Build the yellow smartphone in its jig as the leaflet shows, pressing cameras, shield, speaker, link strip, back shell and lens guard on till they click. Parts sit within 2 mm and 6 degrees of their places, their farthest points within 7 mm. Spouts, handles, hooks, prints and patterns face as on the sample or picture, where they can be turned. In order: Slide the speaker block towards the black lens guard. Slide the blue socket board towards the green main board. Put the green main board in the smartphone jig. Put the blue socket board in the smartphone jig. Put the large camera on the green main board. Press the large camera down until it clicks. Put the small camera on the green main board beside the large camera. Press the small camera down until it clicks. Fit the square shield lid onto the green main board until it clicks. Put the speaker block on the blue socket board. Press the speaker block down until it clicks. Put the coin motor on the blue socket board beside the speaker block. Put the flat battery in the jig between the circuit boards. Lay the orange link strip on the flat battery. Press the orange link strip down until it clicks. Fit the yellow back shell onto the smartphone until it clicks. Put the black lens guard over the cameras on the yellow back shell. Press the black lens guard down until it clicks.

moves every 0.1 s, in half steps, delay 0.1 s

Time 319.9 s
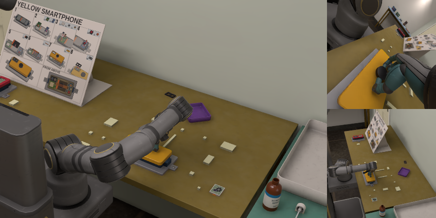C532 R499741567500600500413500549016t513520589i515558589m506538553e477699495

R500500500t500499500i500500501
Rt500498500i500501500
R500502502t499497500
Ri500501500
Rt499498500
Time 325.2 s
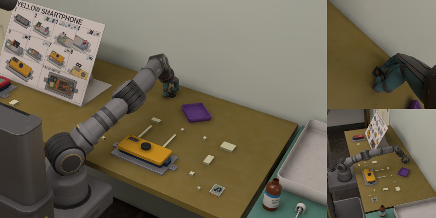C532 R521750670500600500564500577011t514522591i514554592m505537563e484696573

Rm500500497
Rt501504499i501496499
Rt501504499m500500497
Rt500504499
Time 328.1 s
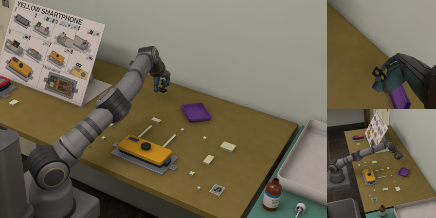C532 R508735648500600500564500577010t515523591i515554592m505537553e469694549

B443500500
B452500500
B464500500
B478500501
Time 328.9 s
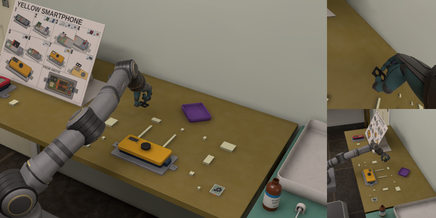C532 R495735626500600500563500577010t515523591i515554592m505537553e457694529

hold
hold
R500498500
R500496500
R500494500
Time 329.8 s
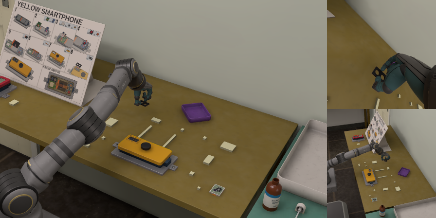C532 R495733626500600500563500577010t515523591i515554592m505537553e457694529

R496490472500498500500
R493490450500494500500
R490492429500492500500
R487494405500490500500
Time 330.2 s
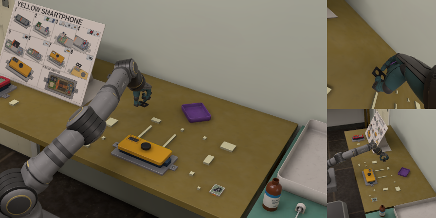C532 R494731618500600500561500579010t515523591i515554592m505537553e458688520

R485496391500490500500
R484498383498488502500
R482502381498488502500
R482510383498488502500
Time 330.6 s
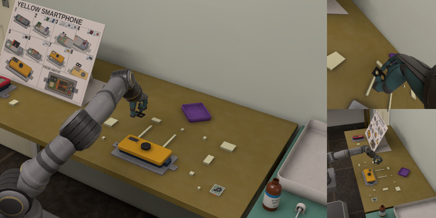C532 R491731597500600500556500583010t515523591i515554592m505537553e456679499

R484518387500488500500
R487528407500490500500
R491532433500492500500
R495526464
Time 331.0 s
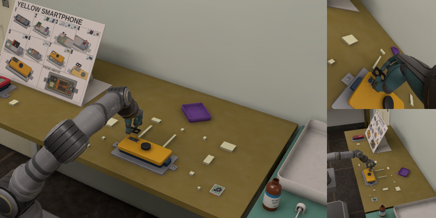C532 R488736580501600501550499586010t515523591i515554592m505537553e451676483

R498512484498498502500
hold
hold
R502500502
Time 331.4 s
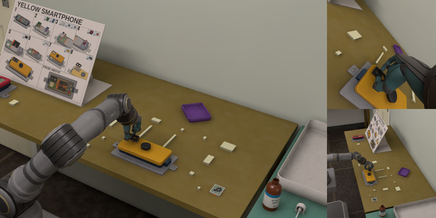C532 R488737578500600500549500587010t515523591i515554592m505537553e451676481

hold
hold
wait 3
R503504506t500505498m500501499
R503510510
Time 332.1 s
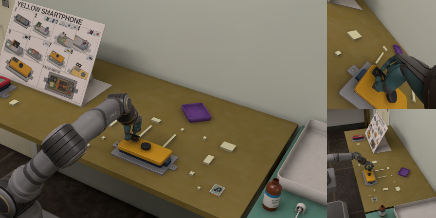C532 R488737578500600500550500587010t515523591i515554592m505537553e451677481

R503512508i501494498
R503512504
R502510502
R502510500
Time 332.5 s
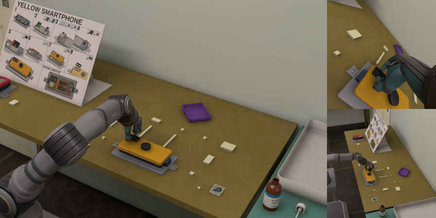C532 R488739579500600500550500587011t515523591i515554592m505538553e452677483

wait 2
R500506500t500507497i501493497m500500501
R500508500t501512495i502488494
R500514500t501516492i503484491
R502520500
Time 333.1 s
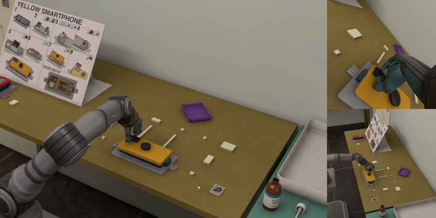C532 R488740579500600500550500587011t515523591i515554592m505538553e452677483

hold
Rt500516493m500500499
hold
R500516502
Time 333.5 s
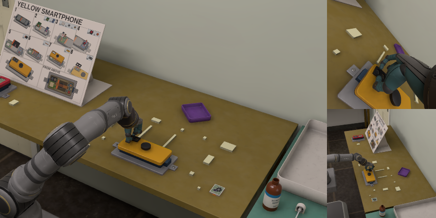C532 R489741579500600501550499587010t514523589i521555592m505538553e452677483

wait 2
R500520500
R500524500
R500528500
R500530500
hold
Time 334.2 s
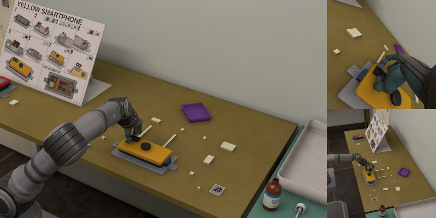C532 R488741579500600501550499587010t514524589i521555591m505538553e452677483

hold
R502526500
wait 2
R500512500t501508498i497490497
R500500500t500499500i500499500
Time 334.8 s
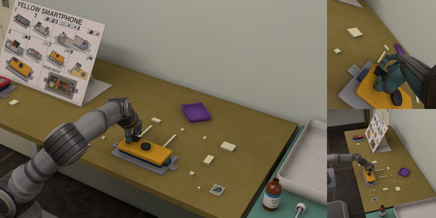C532 R488741579500600501550499587009t514524588i521554589m505538553e452677483

R500498500i501500500
Rt500498500i501501500
R500500500t500498500i501502499
Rt500497501i500503500
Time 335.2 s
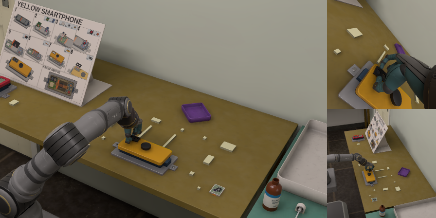C532 R488741579500600500550500587012t514522589i521555590m505538553e452677483

Rt500497501i498504501m500499503
Ri497503502m500499505
R500490502i496502501m500498506
R500480502i496501501m500500505
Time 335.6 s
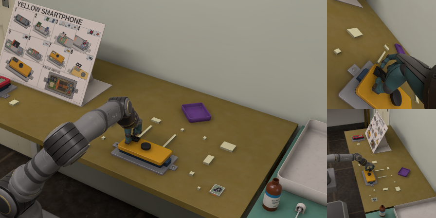C532 R488741579500600500550500587016t514519590i519559591m505537556e452677483

R505480505504500497500i497501500m500500505
R507488509509500495500t500500501i497501500
R513496518517500492500e499500496
R515500522519500489500e498498500
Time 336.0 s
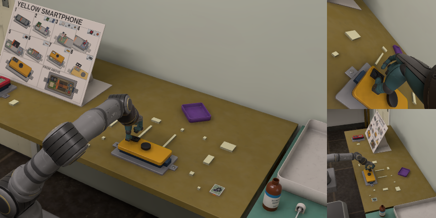C532 R489738580502600504549496587017t514519590i515560591m505536562e451676482

R513504518515500492500i499500500
R506508511509500495500
R501512504
R500516502
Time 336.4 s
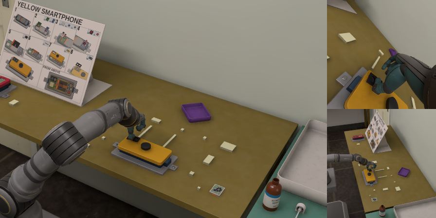C532 R491739583507599512549486586017t513519591i514560591m505536562e451676483

R500514500
Rt501499501
hold
Rt501498502
hold
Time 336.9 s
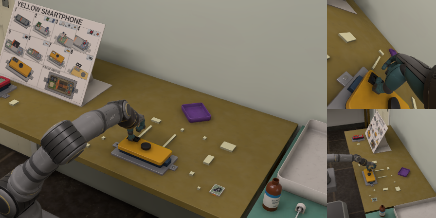C532 R491739583507599512549486586016t513519589i514560591m505536562e451676483

R502512502t502497503
R502514502
R502518500
R502522500
R502524500t502496504
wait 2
R504528499
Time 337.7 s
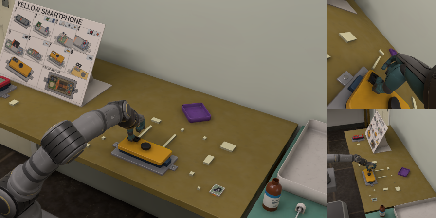C532 R491739583507599512549486586016t513520588i514560591m505536562e451676484

R504530497t503495505
R504532497t503494506
Rt503493507
hold
Rt503492508
Rt503491508
R504528499t503490508
R504516501
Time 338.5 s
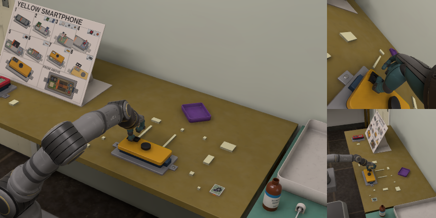C532 R491739583506599512549487586015t514521588i514560591m505536562e451676483

R504502499t503489508
R502498498500498500500t503488507
R497498494496496501500
R492498487490492503500
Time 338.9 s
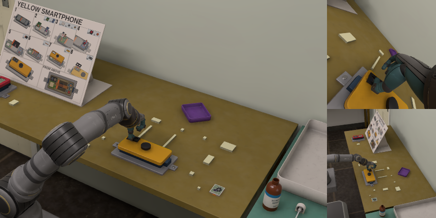C532 R491738583506599511548488587019t516517593i514560591m505536562e451677482

R490496483485490508500t500492502
R489496481483488508500
R490498485487490508500t499500498
R493500491493492505500t498506496
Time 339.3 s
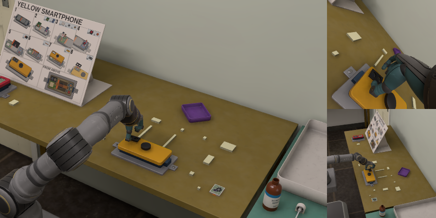C532 R489737579501600502542498591025t516510595i514560591m505536562e454679481

Rt498508496
hold
hold
R500500502t500501499
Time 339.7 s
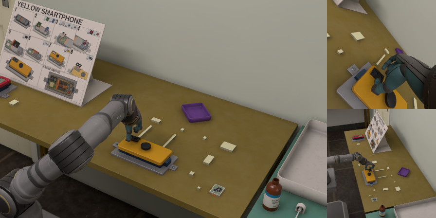C532 R488737579500600500541500591017t514518591i514560591m505536562e455680480

hold
hold
R500500500
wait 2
R500506502
R502512502
R502514502
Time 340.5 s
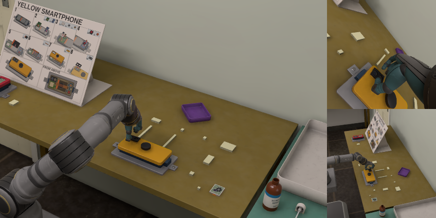C532 R488738579500600500541500591018t514518590i514560591m505536562e455680480

R502512500
R500508500500498498500
hold
hold
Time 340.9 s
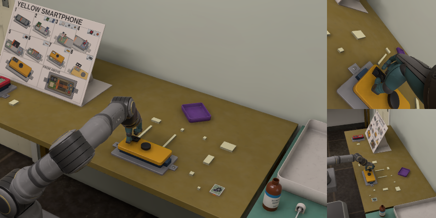C532 R488740579501600500540499592018t514518590i514560591m505536562e455680481

hold
Rt500505500i500495500
hold
Ri500495500
Ri501495500
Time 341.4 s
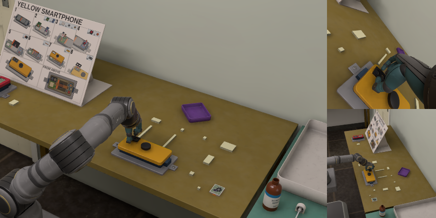C532 R488740579501600500540499592011t514522590i514556591m505536562e455680481

Ri501495500
Rt500498500i500499500
Rt500501499i500498499m500500499
Ri500497498m500500497
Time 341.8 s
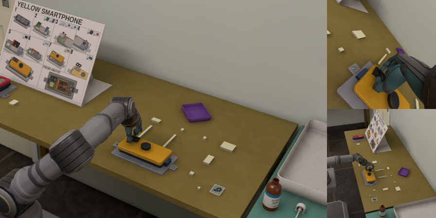C532 R488740579501600500540499592011t514522590i515554592m505536562e455680481

hold
Rt501504499i501495498m500500497
Ri501494498m500500497
hold
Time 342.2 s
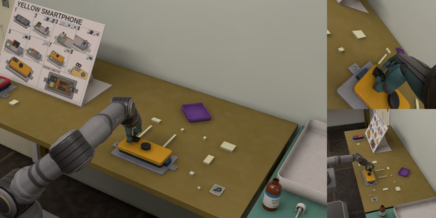C532 R488740579501600500540500592010t514522591i515554592m505536558e455680481

Rm500500497
hold
R500498500
R500496500t500504498m500500498
R500494500500510500500
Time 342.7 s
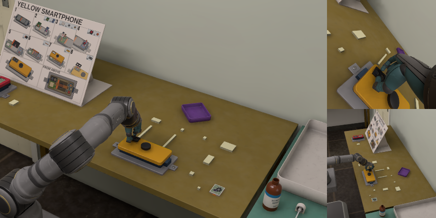C532 R488740579501600500540500592010t514523591i515554592m505536555e455680481

R500492500500524500500
R500494500500528500500m500501499
hold
R502498502500508500500
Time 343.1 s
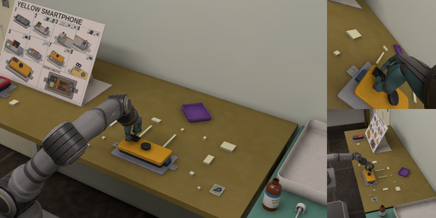C532 R488739579500600500552500585011t514523591i515554592m505537553e450675483

hold
hold
R500500500
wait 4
R500502500500498502500
R500506500500496502500
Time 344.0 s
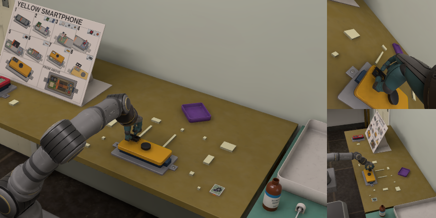C532 R488739579501600500553500585011t514523591i515554592m505537553e450675483

R500510500
R500512500
hold
hold
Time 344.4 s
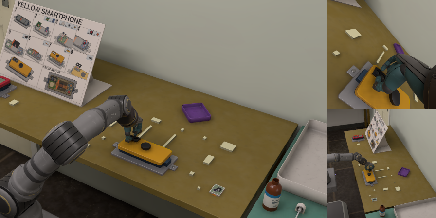C532 R488740579500600500551500586011t514523591i515554592m505537553e451676483

hold
R500502500t500502499i501497499
R500498500t500500501i500499500
Rt500499500i500501500
Rt500498500i500502500
Rt500497500i500503500
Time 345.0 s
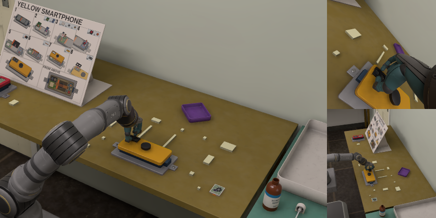C532 R488740579500600500551500586011t514522591i515555592m505537553e451676483

Ri499504500m500499503
Rm500500505
Rm500500505
R500494500m500500505e504504497
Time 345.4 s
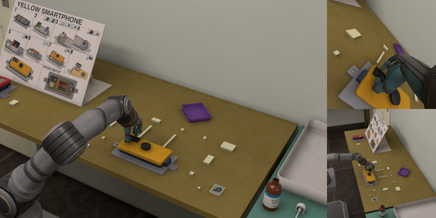C532 R488740579500600500551500586015t514520591i514559592m505537557e451676483

R500490502i500499499m500500504e503504495
R505488503504500497500m500500503
R507490509509500495500m500500502
R512496516515500490500
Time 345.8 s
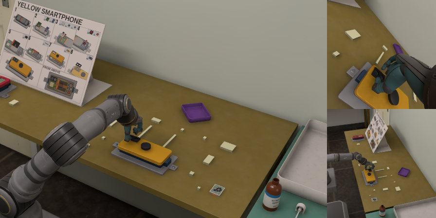C532 R489738579501600501551498586016t514520591i514558591m505537561e451676482

R513502520519500489500
R510504517515500492500
R505506509509500495500
R503512504
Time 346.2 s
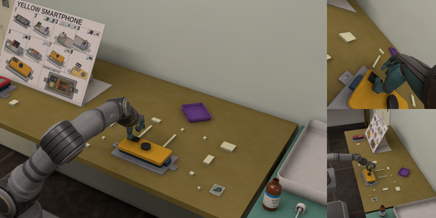C532 R491738583506599511551487585015t514520591i514558591m505537562e450675483

R500516502
R502514500
hold
hold
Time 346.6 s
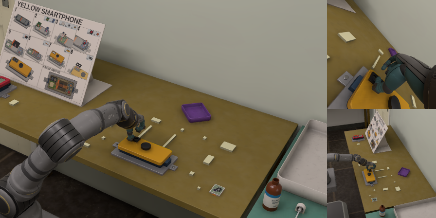C532 R491739583507599512551486585014t514521589i514558591m505537562e449675484

hold
R502512502t500499502
R502516500
R502518500t500499503
R502520500
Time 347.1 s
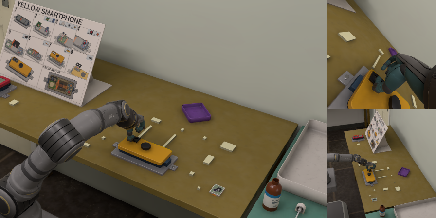C532 R490740583507599512551486585014t514522589i514558591m505537562e449675484

R502520502t500497504
hold
R504520501t501496505
hold
Rt502495506
R504516501t501491506i499503500
R504500501t501485506i499509500
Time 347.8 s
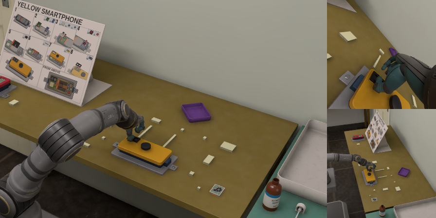C532 R490740583507599512551486585014t513522589i514559591m505537562e449675484

R502478498t500477507i499514504
R496450488t500474506
R489426475t500479503
R481414462t500498500e482504446
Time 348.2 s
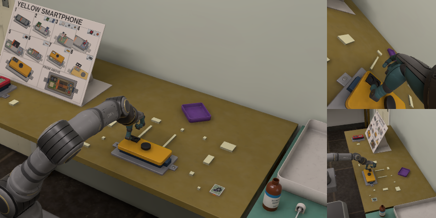C532 R490732581507599512551486585045t513497596i513572595m505537562e448675480

R475416453t500507498
R476430455t499509498
R479450463
R487474478
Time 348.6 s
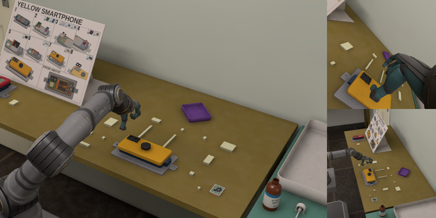C532 R485719573507599512551486585038t513505595i513573595m505537562e444676470

hold
R500498498
hold
hold
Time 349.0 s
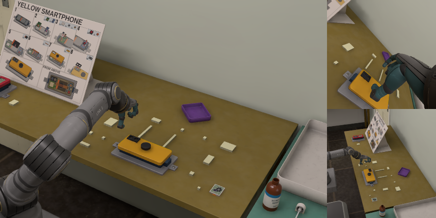C532 R484717572507599512551486585037t512505594i513573595m505537562e443676469

R500500502
hold
hold
hold
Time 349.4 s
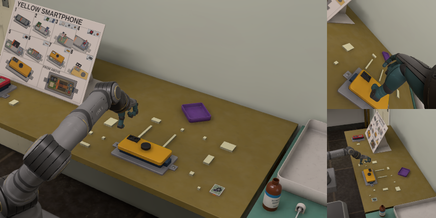C532 R484717572507599512551486585037t512505594i513573595m505537562e443676469

hold
hold
hold
hold
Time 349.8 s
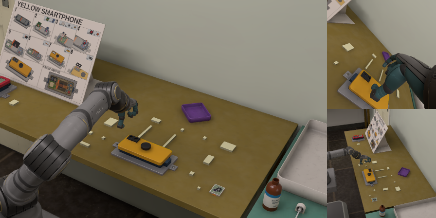C532 R484717572507599512551486585037t512505594i513573595m505537562e443676469

done
